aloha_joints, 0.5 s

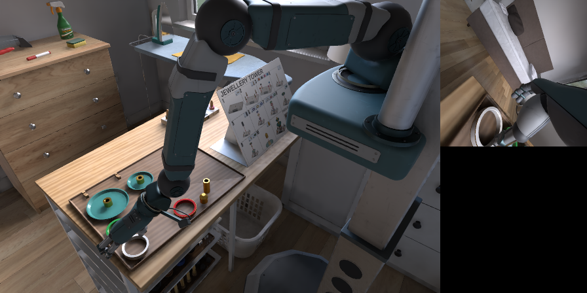R joints -62 77 89 -34 -31, 347 536 880, 39 7 -92, 5 99 10, 80, tips 15 -1 124, 24 95 125, 6 95 125. Torso joints 876. Base. Camera -139 668 1534, 56 -56 -61, -71 -71 0
[-1.086, 1.340, 1.561, -0.591, -0.548, 0.84, 0.015, -0.001, 0.124, 0.024, 0.095, 0.125, 0.006, 0.095, 0.125, 0.876, 0.000, 0.000, 0.000]

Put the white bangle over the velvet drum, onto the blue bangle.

[-1.089, 1.425, 1.481, -0.596, -0.546, 0.84, 0.015, -0.001, 0.124, 0.024, 0.095, 0.125, 0.006, 0.094, 0.125, 0.876, 0.000, 0.000, 0.000]
